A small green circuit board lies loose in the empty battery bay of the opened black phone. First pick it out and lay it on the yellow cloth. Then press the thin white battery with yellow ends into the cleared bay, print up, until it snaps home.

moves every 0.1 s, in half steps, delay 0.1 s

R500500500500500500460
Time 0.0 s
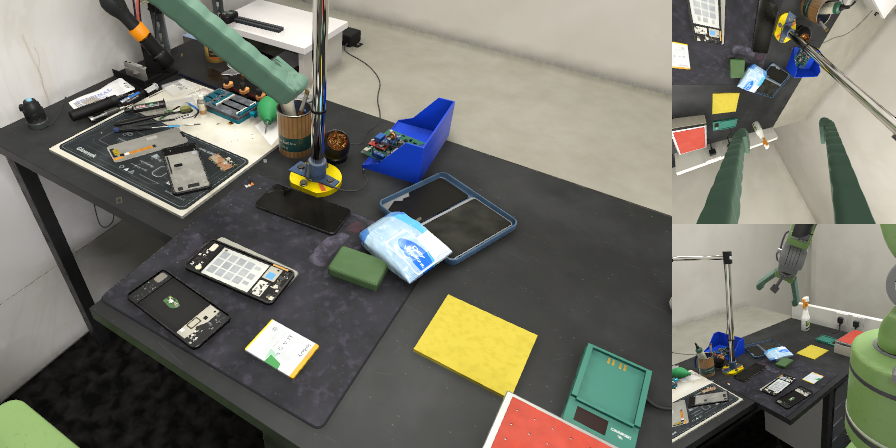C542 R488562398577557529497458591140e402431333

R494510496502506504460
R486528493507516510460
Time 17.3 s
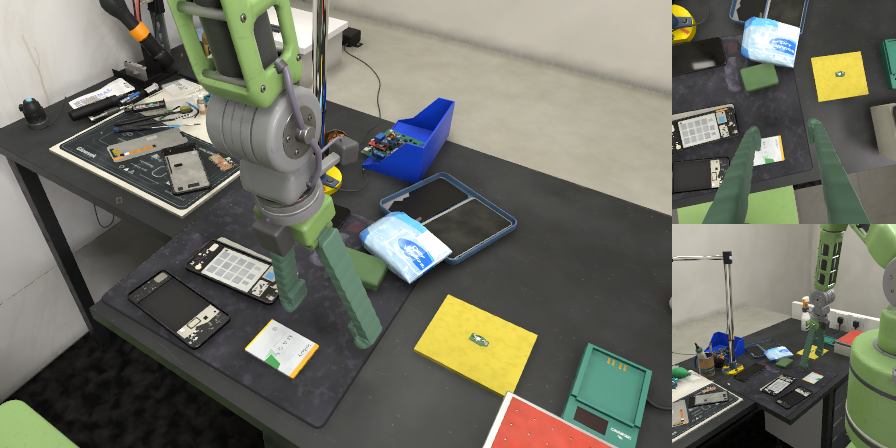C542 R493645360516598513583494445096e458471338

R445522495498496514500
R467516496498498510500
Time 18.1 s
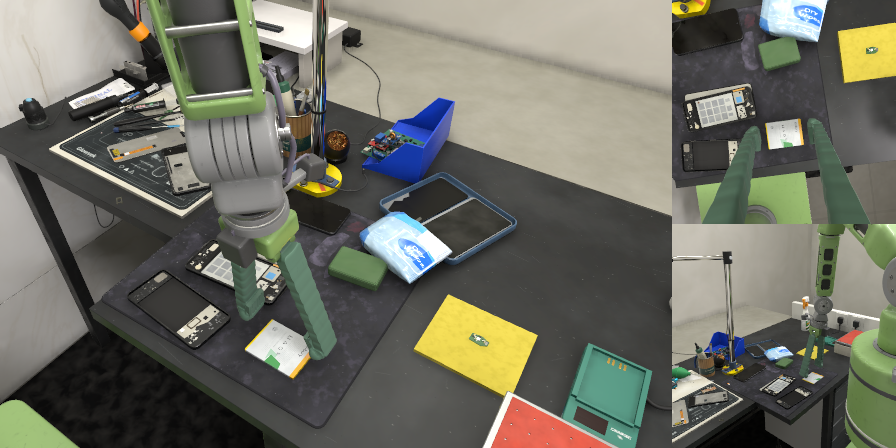C542 R483650360508599512584499446096e460474340

R499524498
R500524500
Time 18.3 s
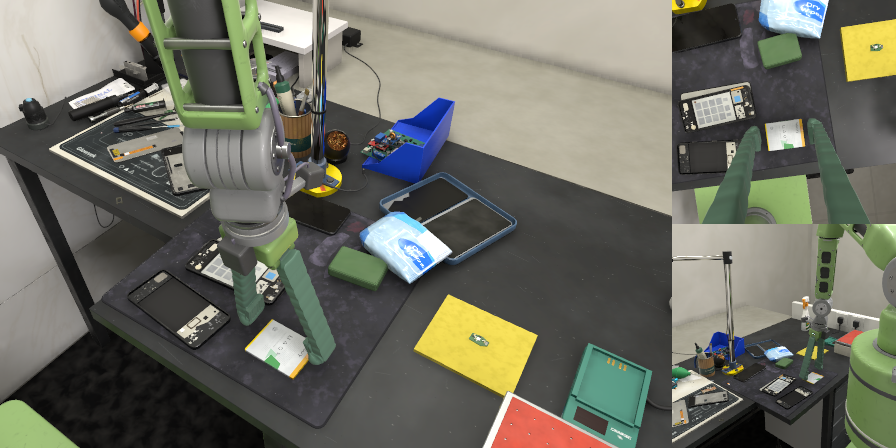C542 R483653360509599512584499446096e461477341

R500522500500500500479
R500512500
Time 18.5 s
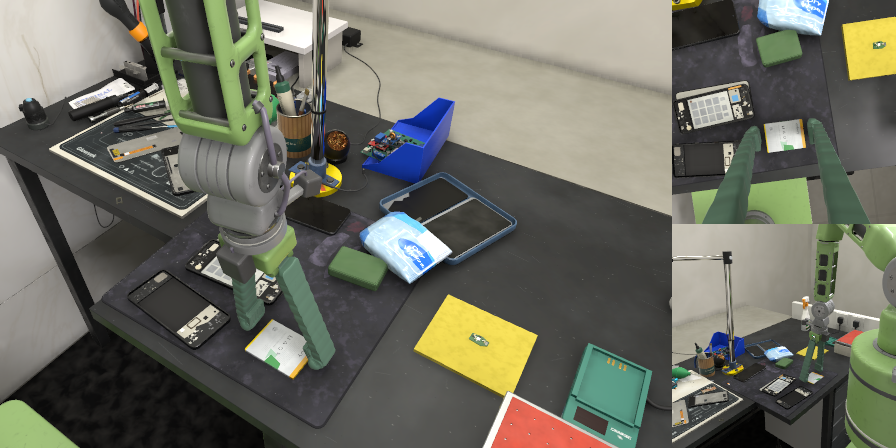C542 R482656360509599512584499446096e462479342

hold
R501502502
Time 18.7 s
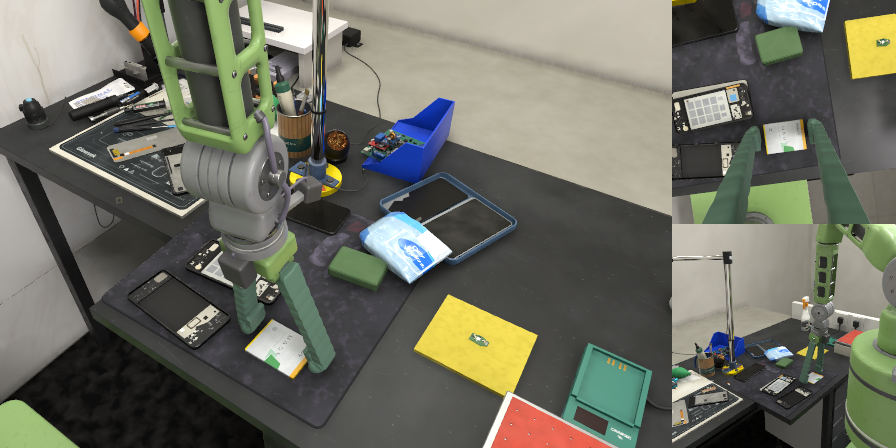C542 R482656360509599513584499446096e462479341

hold
hold
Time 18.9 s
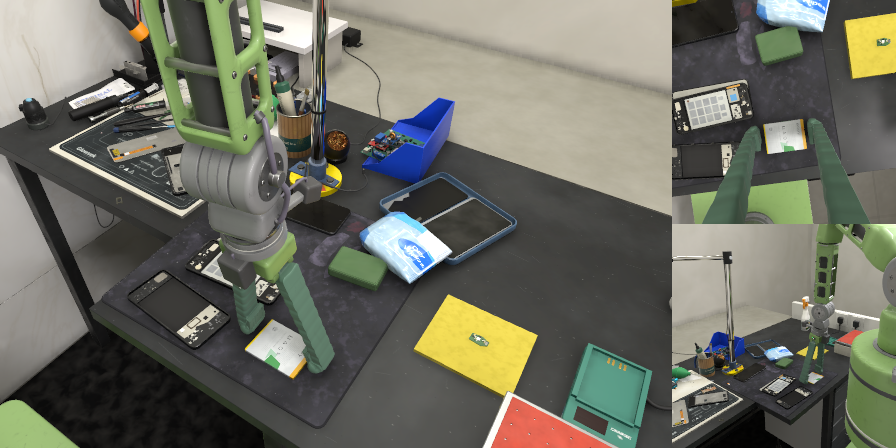C542 R482656360509599513584500446093e462479341

hold
hold
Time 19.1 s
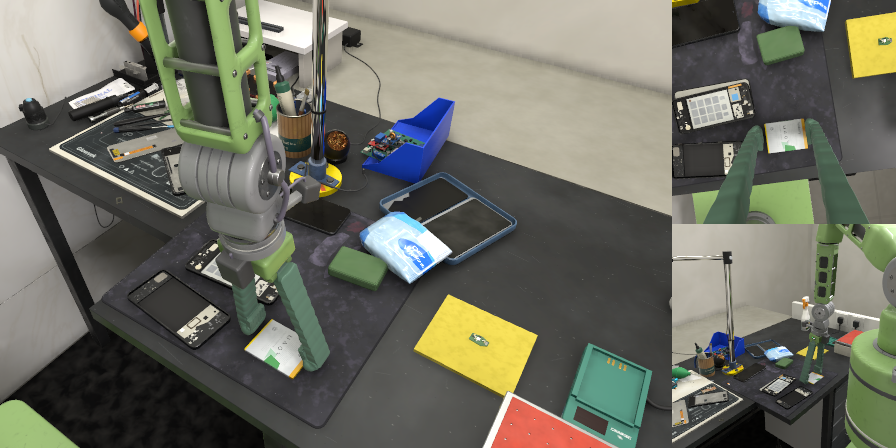C542 R481656360508599513584500446080e462479341

hold
hold
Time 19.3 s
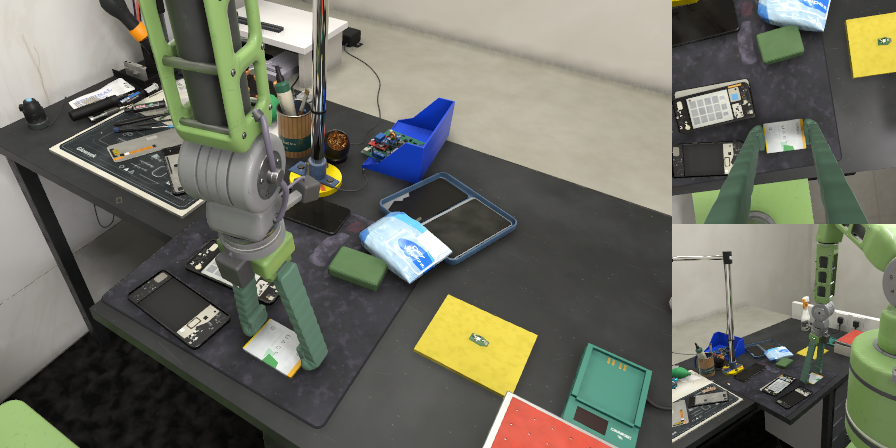C542 R482656360509599512584499446079e462479342

R503484501501500497495
R497462504500500496500
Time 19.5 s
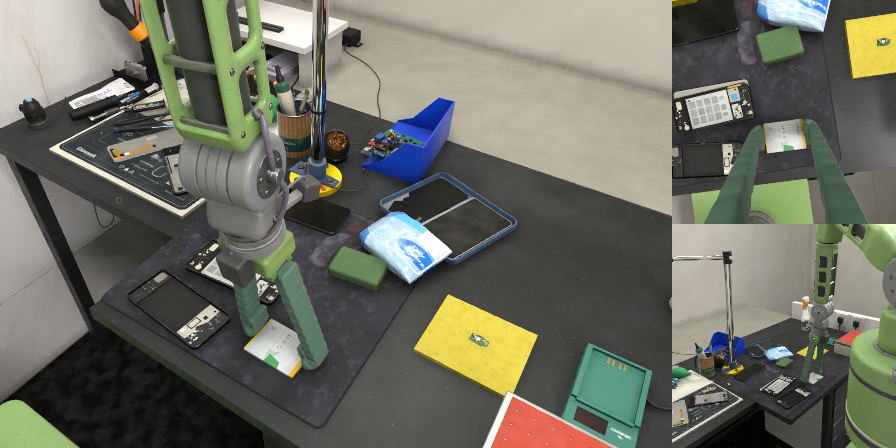C542 R482656360509599512584499446079e461478341

R471446514499502498500
R442444527498504501500
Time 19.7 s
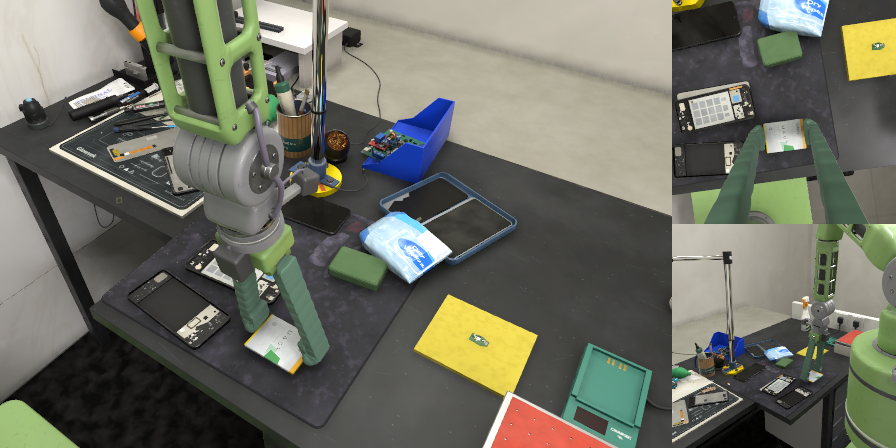C542 R481651360511599513584498446079e457472342

R418462538499504503500
R401486542500506504500
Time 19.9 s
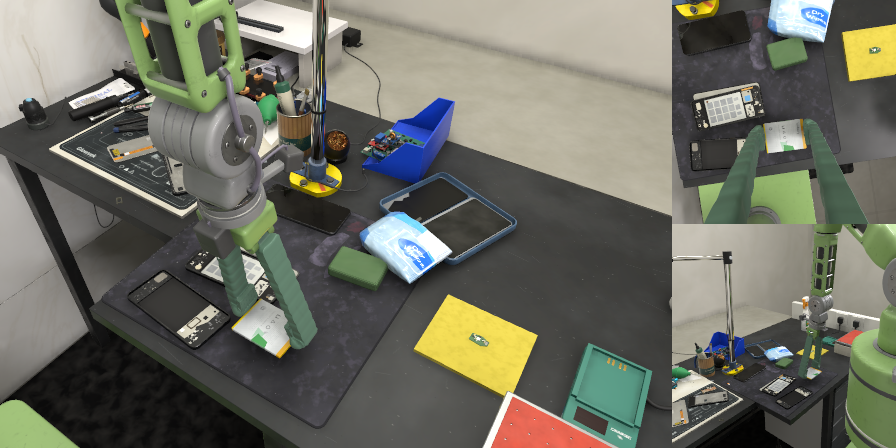C542 R474645364511599512583497445078e450467346

R396500542503506505500
R397506544504506503500
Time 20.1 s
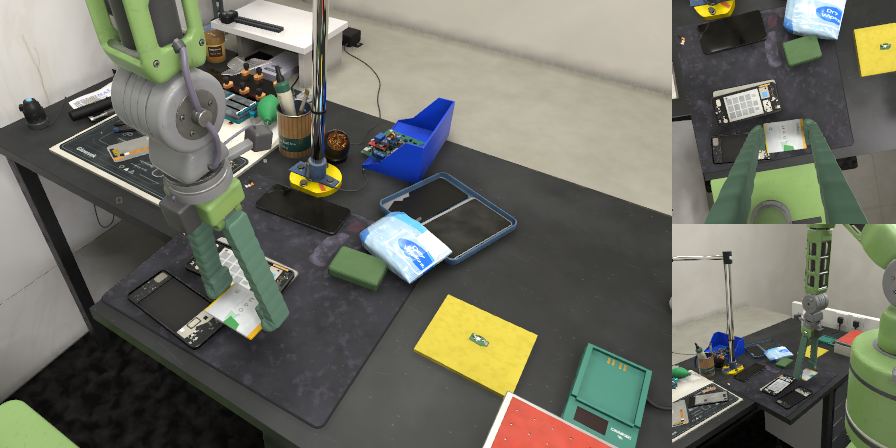C542 R463644369510599511582498443078e444466352

R404516540501506502500
R416526537501504502500
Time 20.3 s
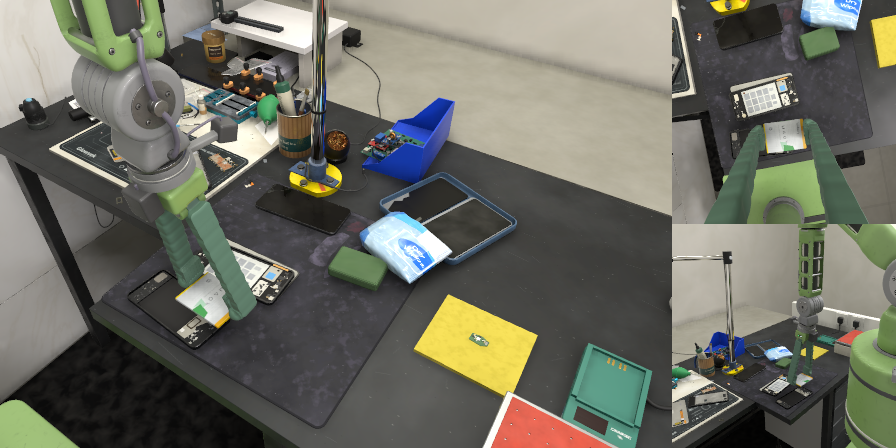C542 R452645373510599512581499441078e437467360

R440530528501502502500
R465528514
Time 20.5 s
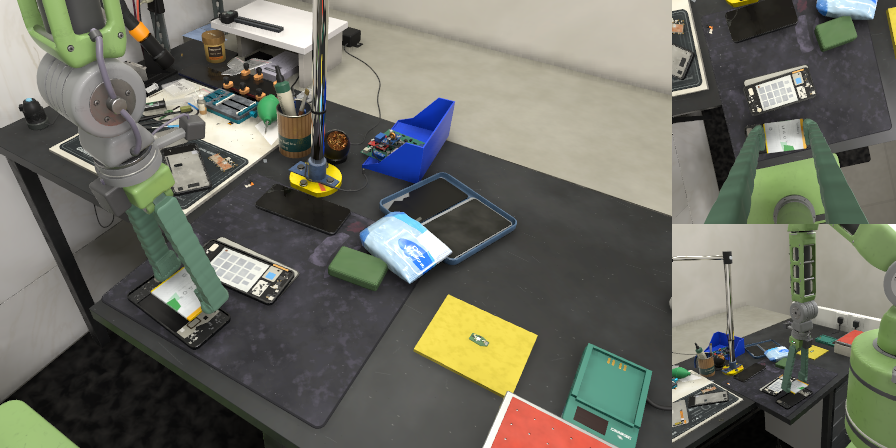C542 R444648377510599511580498440078e433470366

R486516507
hold
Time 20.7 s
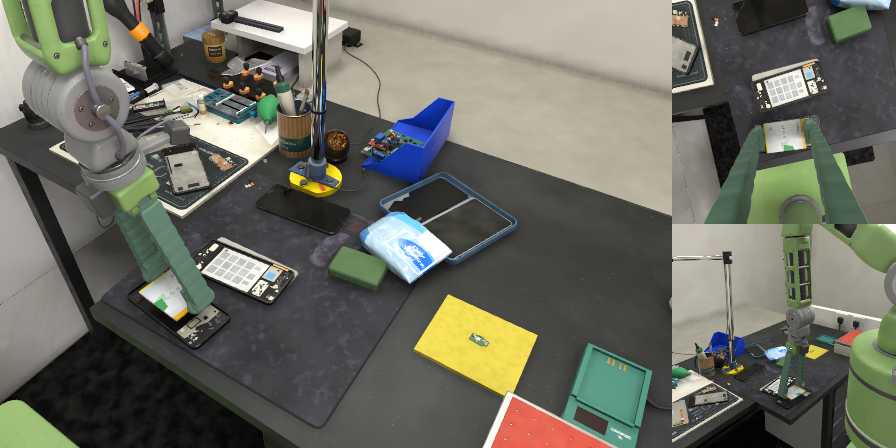C542 R441651378510599511580499440078e432472368

R500498500500500500500
R502498499
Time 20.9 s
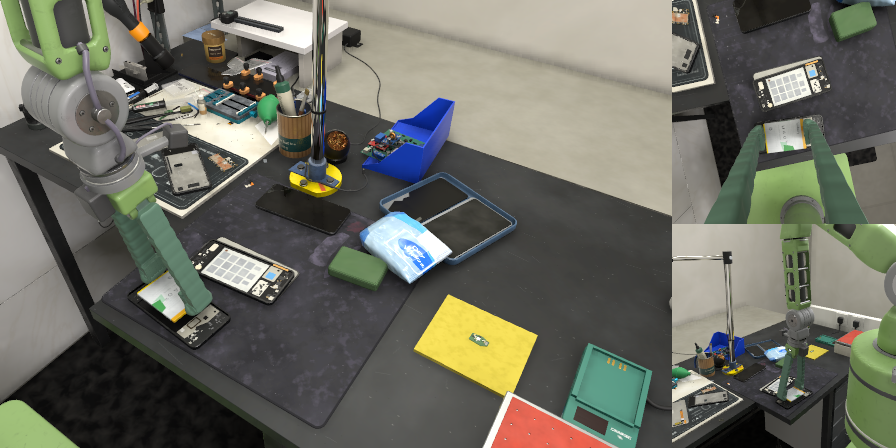C542 R441651378510599512580499440078e432472368

hold
hold
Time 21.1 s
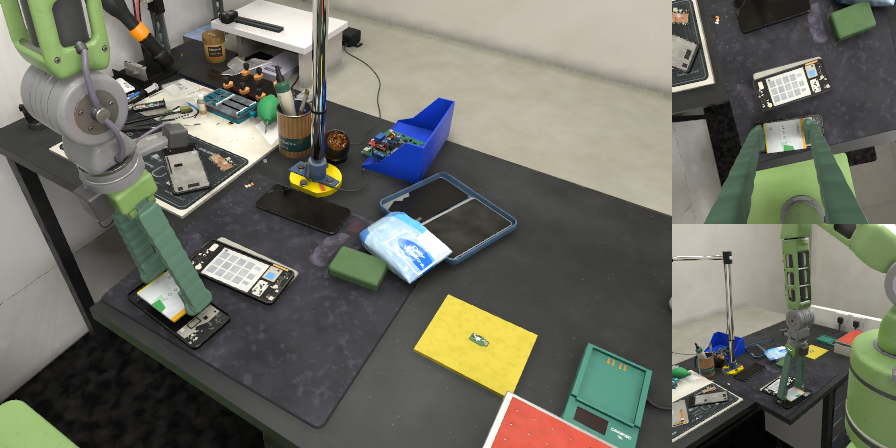C542 R441651378510599512580499440078e432472368

R500500500
R498506501
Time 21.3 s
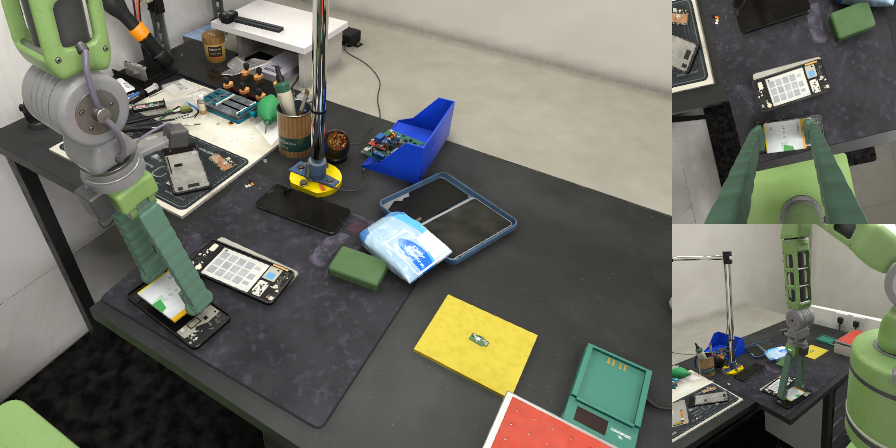C542 R441651378510599511580499440078e432472368

R497516499
R497520499
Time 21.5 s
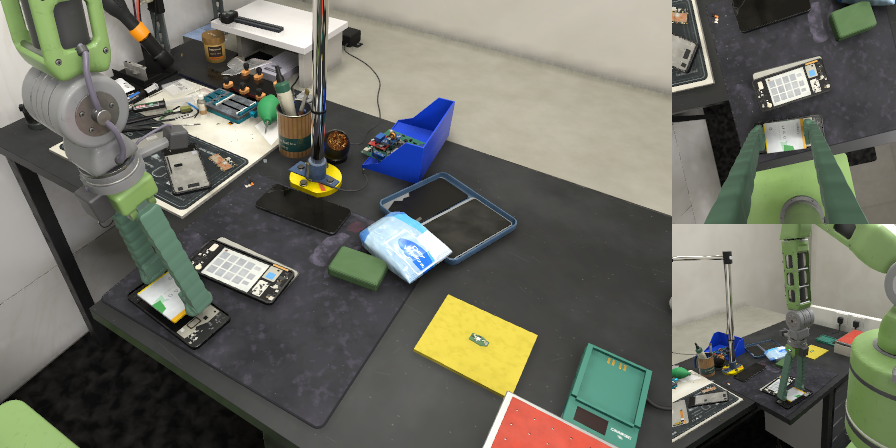C542 R441652378510599511580499440078e432474369

R499520498
R500514500500500500510
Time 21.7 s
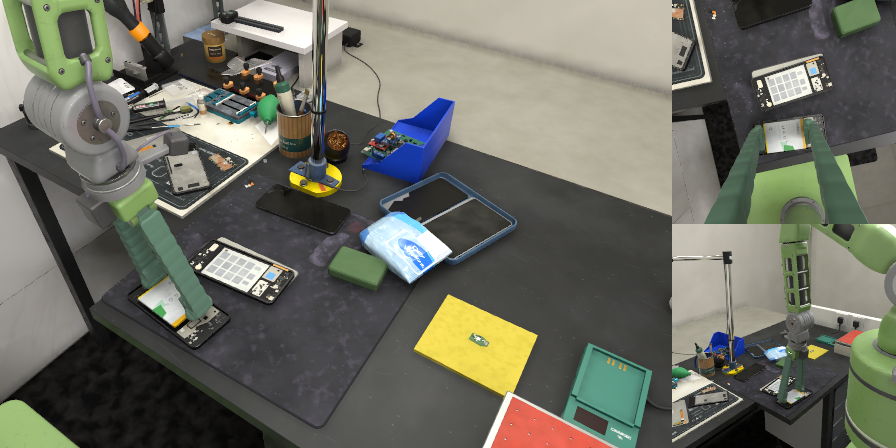C542 R440654378510599511580499440078e433476370

hold
hold
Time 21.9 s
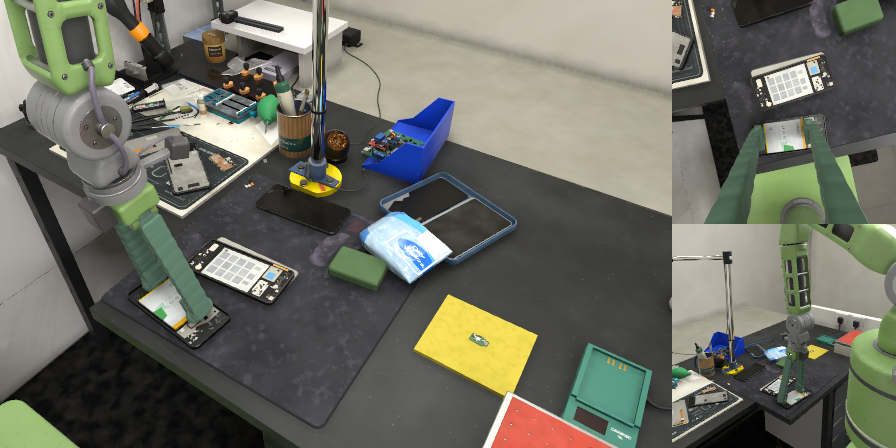C542 R440655378510599512580499440079e433477370

hold
hold
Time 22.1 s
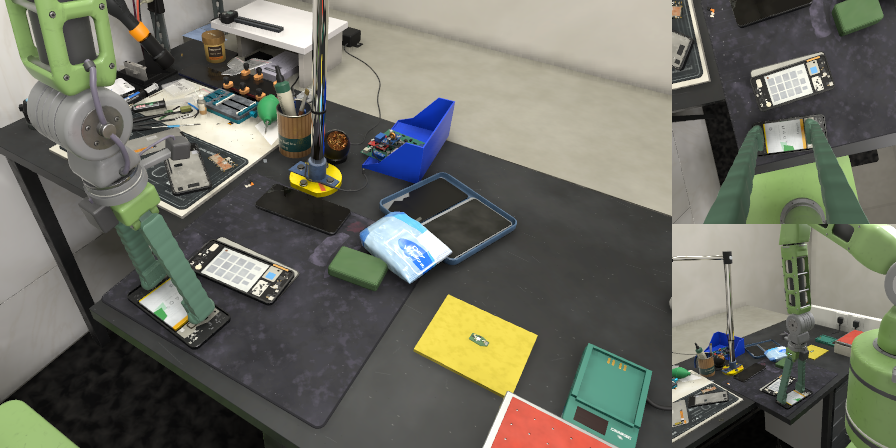C542 R441655378510599512580499440089e433477370

hold
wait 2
R504490503
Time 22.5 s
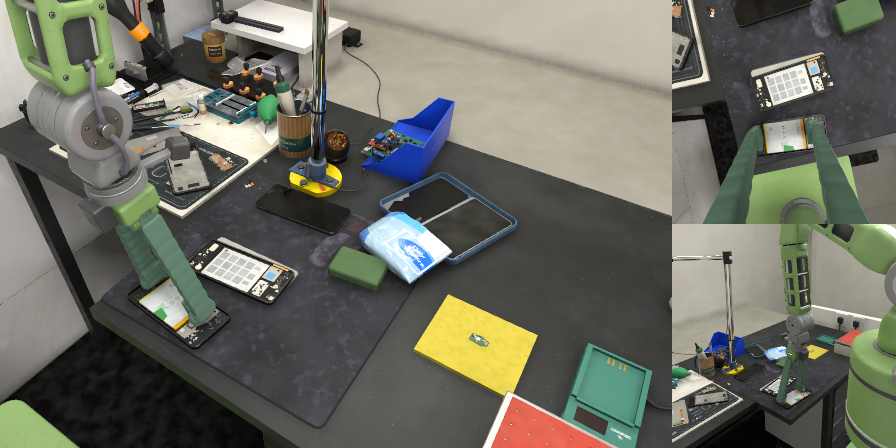C542 R441655378510599512580499440088e433477370

R504482505499500498462
R504484503
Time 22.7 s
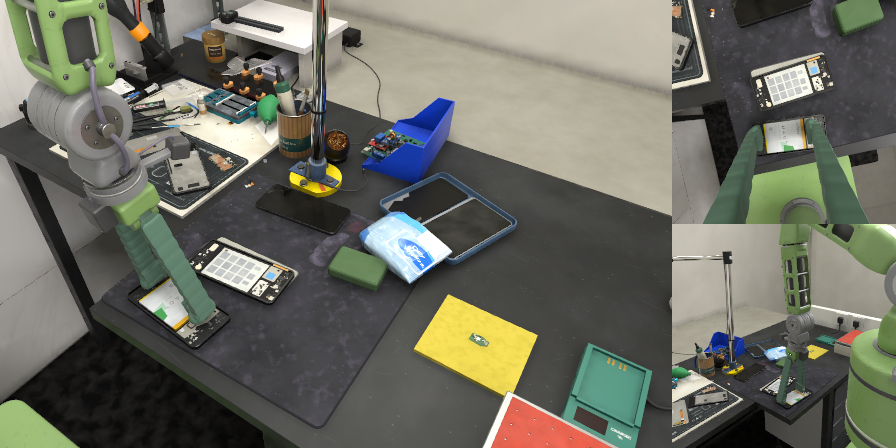C542 R441654379510599512580499440089e433475369

R501494502500500500500
hold
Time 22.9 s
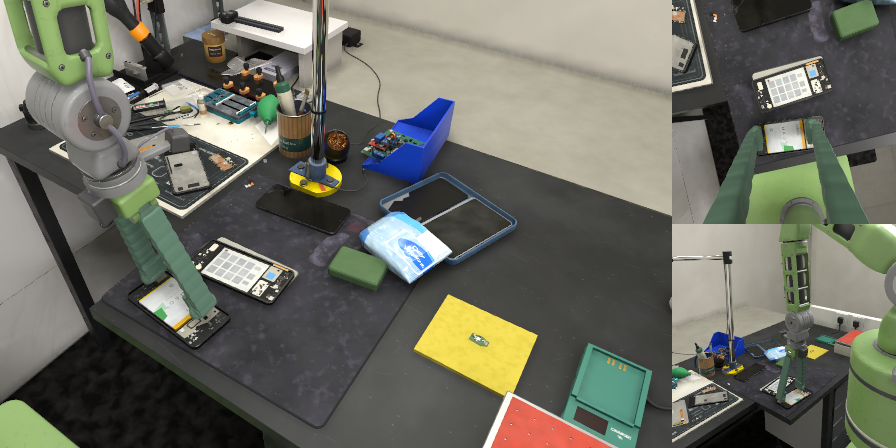C542 R441652379510599511580499440087e432474369

hold
hold
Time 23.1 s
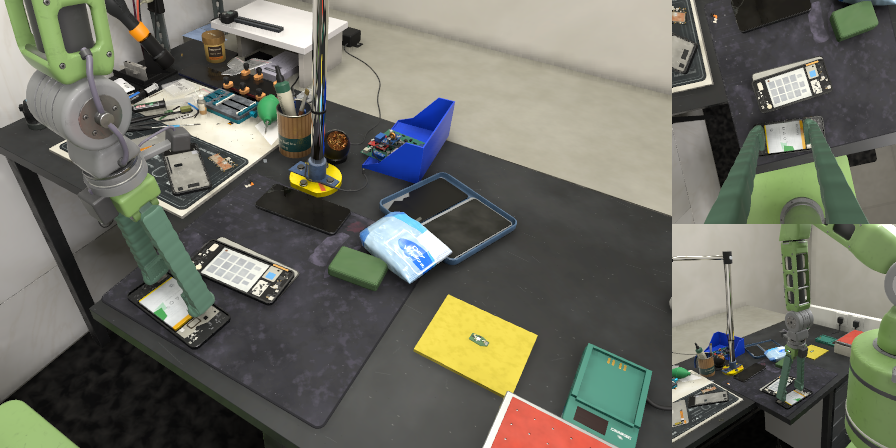C542 R441652379510599511580499440071e432474369

hold
hold
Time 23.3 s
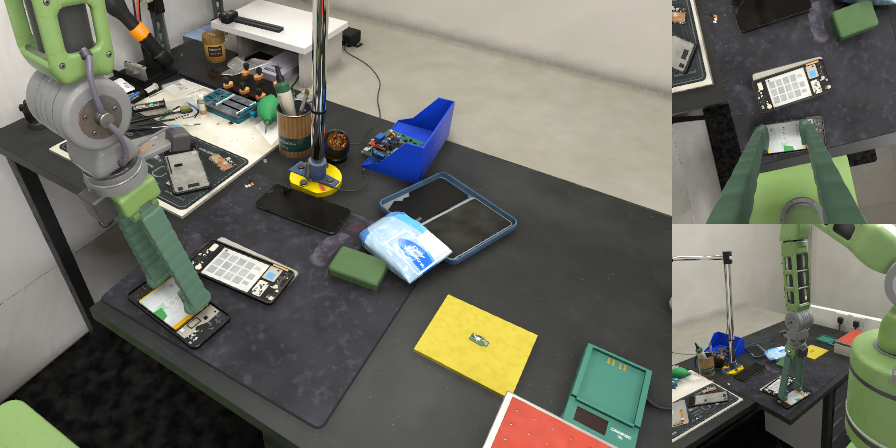C542 R441652379510599511580499440054e432474369

hold
R500506500
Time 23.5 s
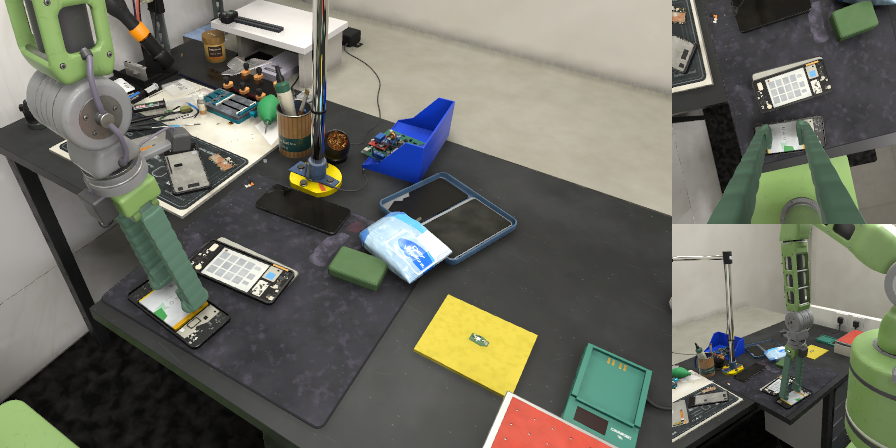C542 R441652379510599511580499440050e432474369

R500512500
R500512500
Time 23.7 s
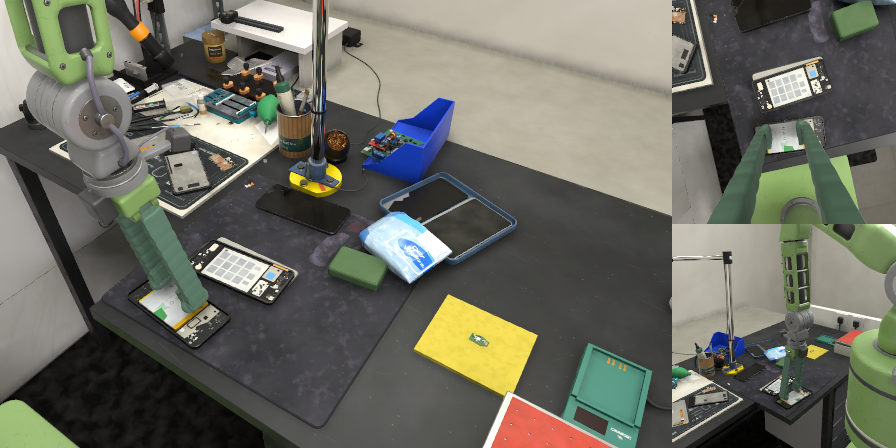C542 R441653379510599511580499440050e433475369

R500510500
R500512500
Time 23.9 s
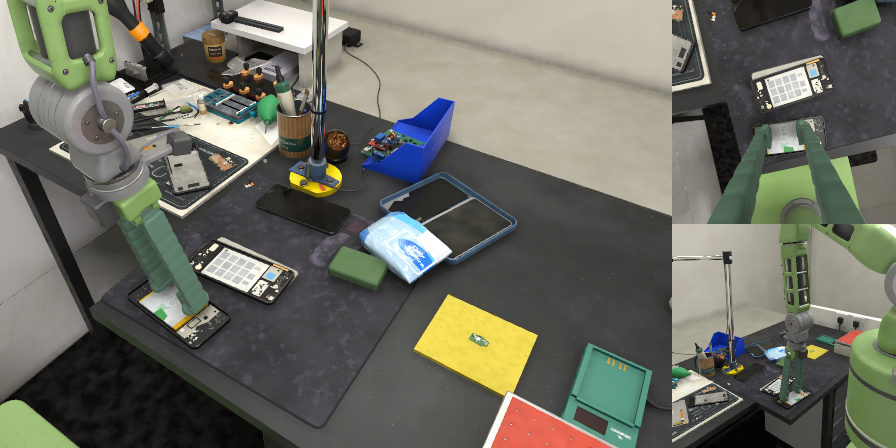C542 R441654379510599512580499440050e433476369

R500514500
R500518500
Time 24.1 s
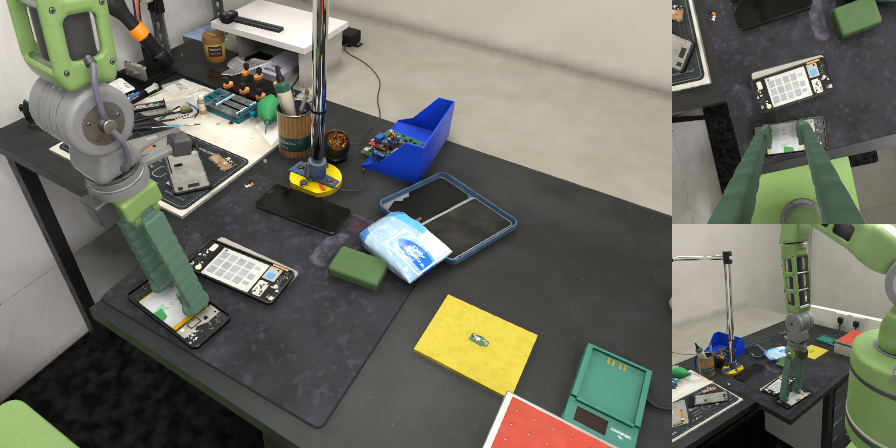C542 R441654379510599512580499440050e433476369

R500522500
hold
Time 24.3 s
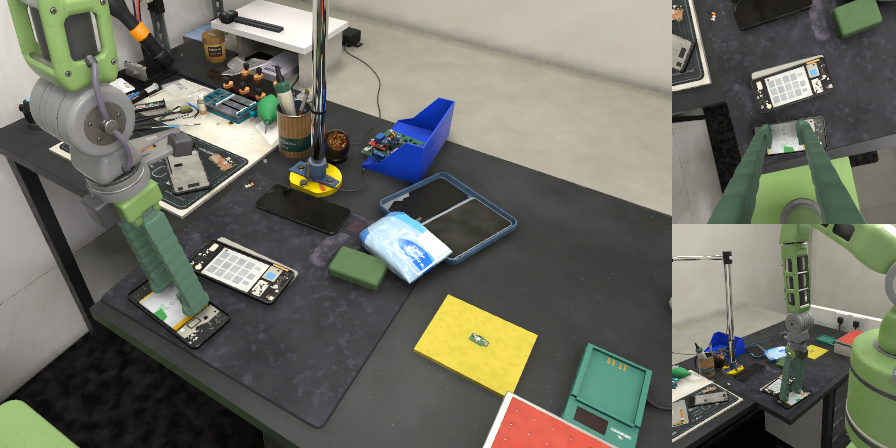C542 R441654379510599512580499440050e433476369

hold
R500502500
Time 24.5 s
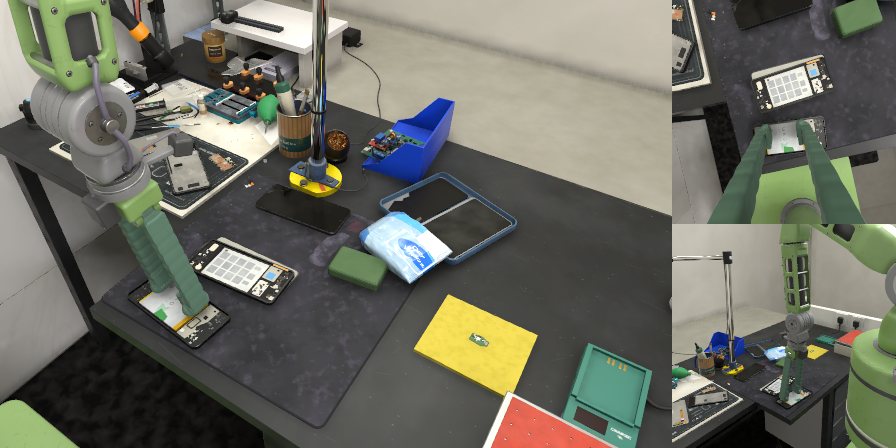C542 R441654379509599512580500440050e433476369

R501480502501500497500
R508446512507500492500
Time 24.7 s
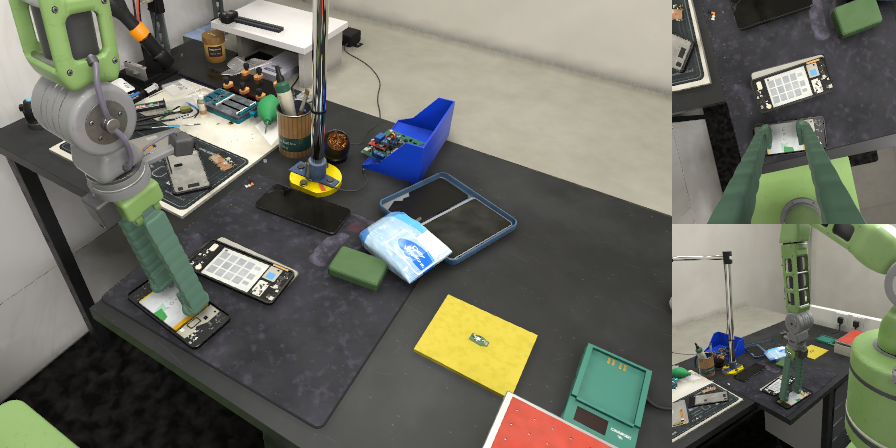C542 R441653379510599512580499440050e433474369

R514422520515500489530
R523430529521500484500
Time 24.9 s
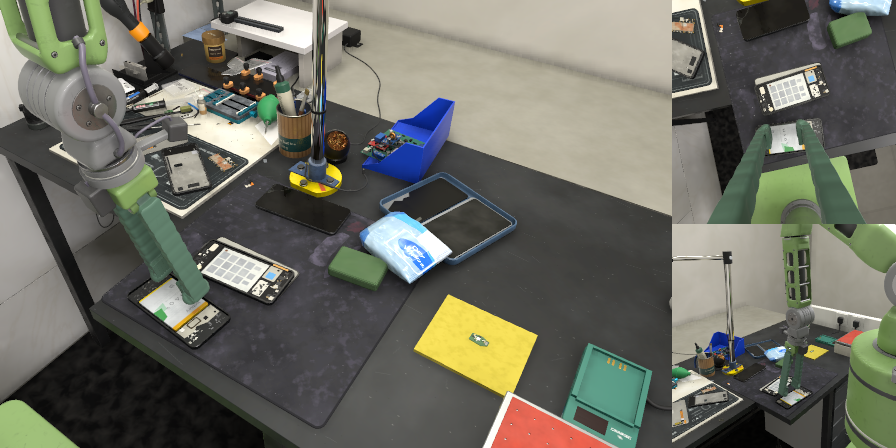C542 R443644381514598517580499440050e430467365

R528448536526500479500
R530460541527500478500
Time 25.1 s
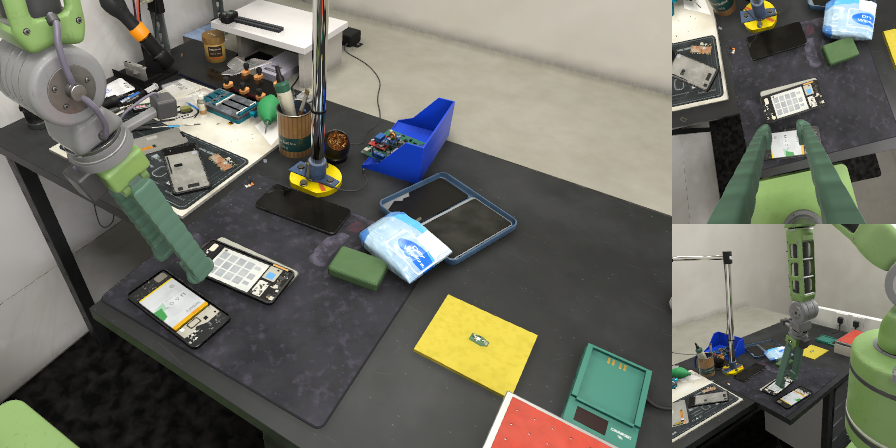C542 R446638385521594526580499440058e428464364

R530464541527500478500
R532468540529500477500
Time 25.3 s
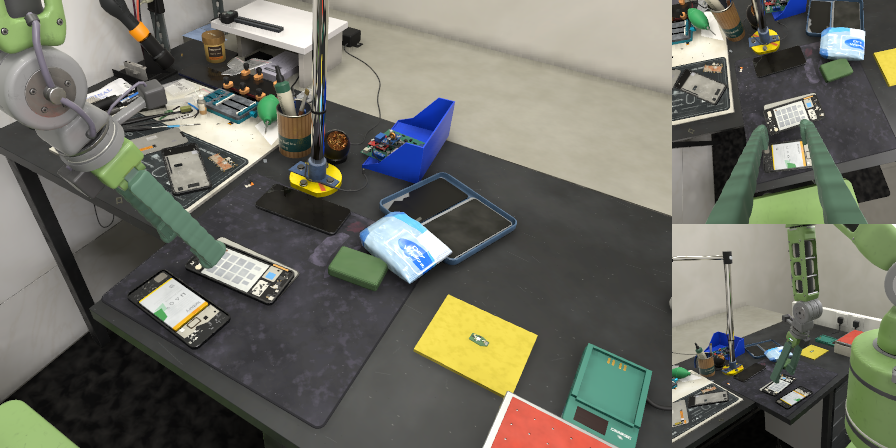C542 R449634390528589535580499440075e428464364

R531468543529500477500
R531466543528500480500
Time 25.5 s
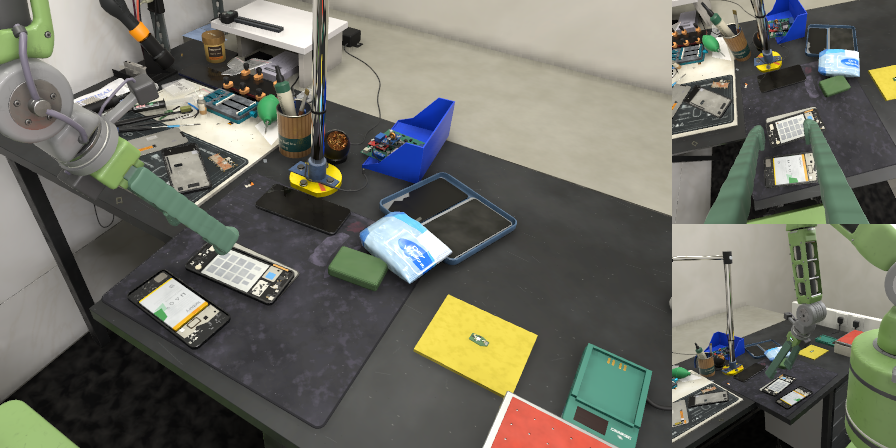C542 R452631394535582544580499439080e429467366

R531466543526500481500
R528470536519500484500
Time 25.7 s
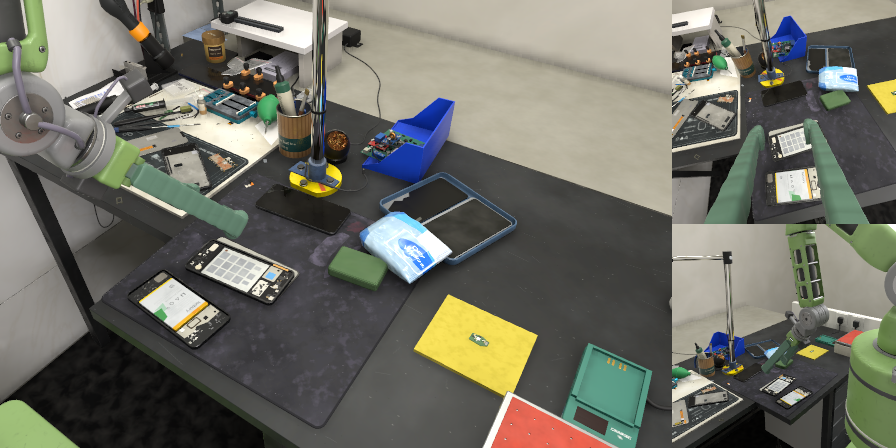C542 R456627399540575552580499439080e430469367

R519478526513500490500
R511488515508500494500
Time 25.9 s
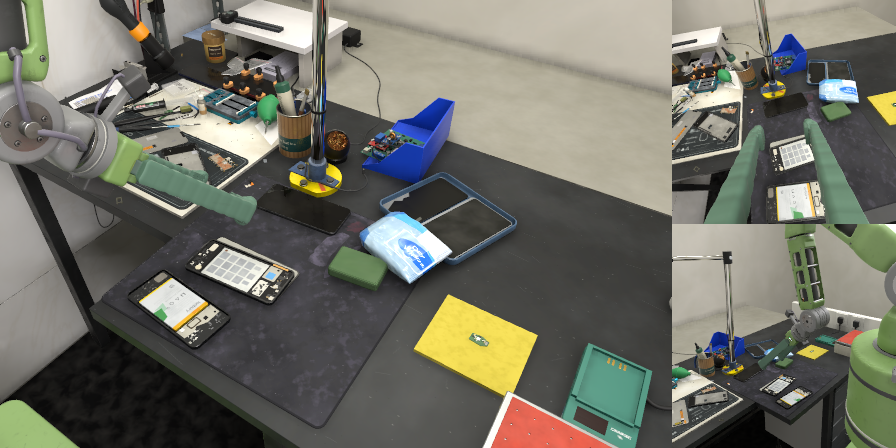C542 R458624402543571556579499439080e430470368

hold
hold
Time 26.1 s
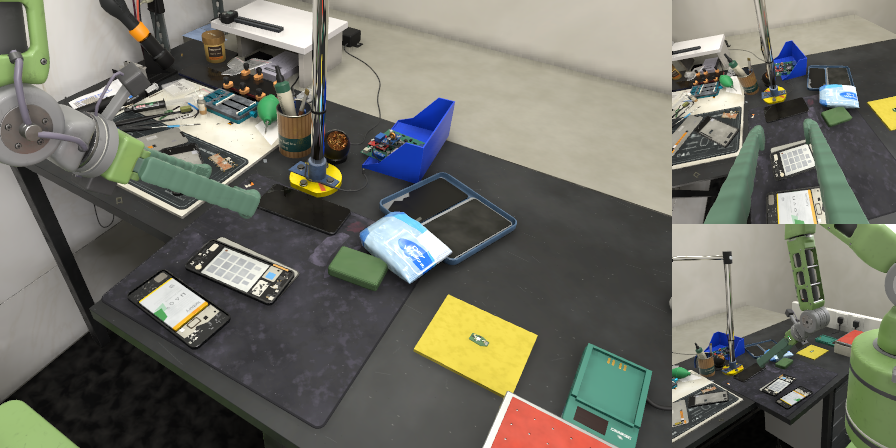C542 R459624403544570557579499439080e430471368

hold
hold
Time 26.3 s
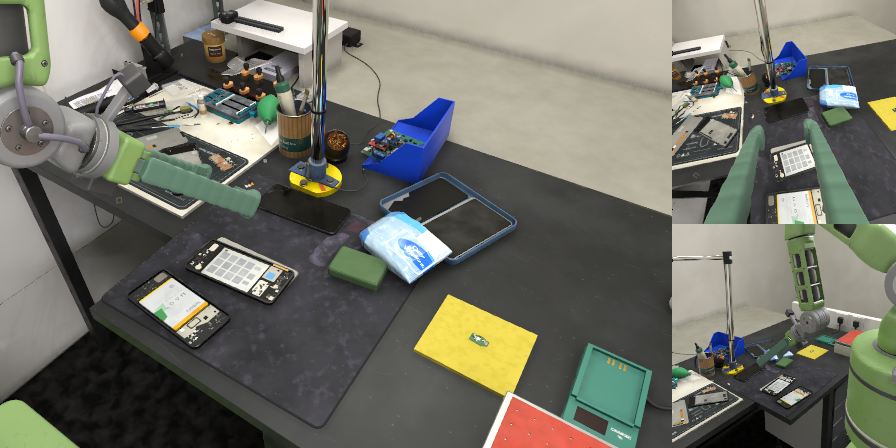C542 R459624402544570557579499439080e430471368

R500500500
hold
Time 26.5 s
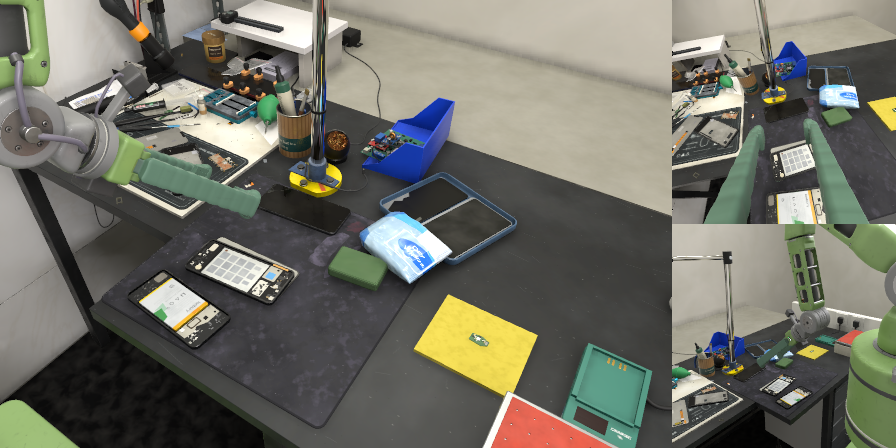C542 R459624402544570557579499439080e430471368

hold
hold
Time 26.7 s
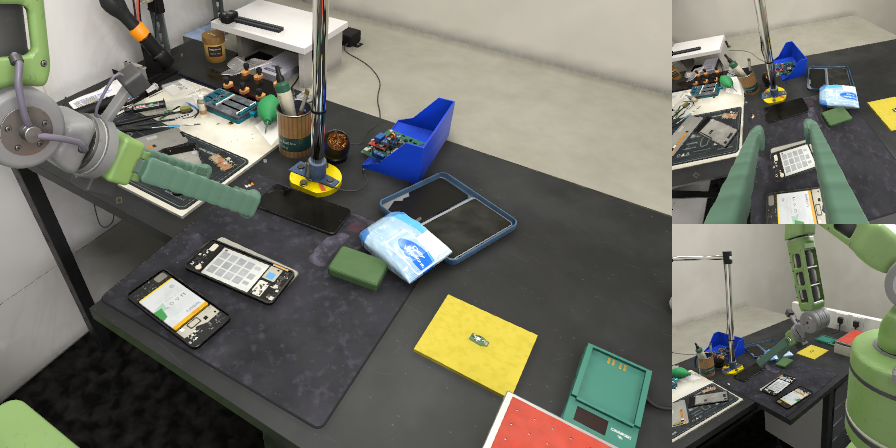C542 R459624402544570557579499439080e430471368

hold
hold
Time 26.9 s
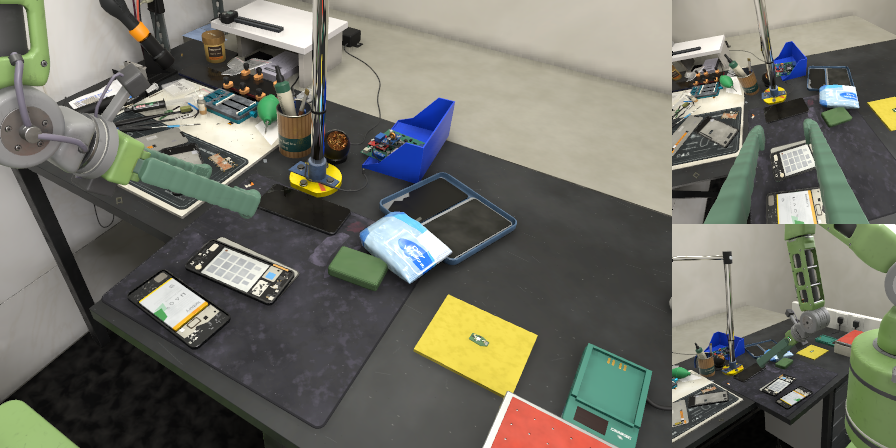C542 R459624402544570557579499439080e430471368

done
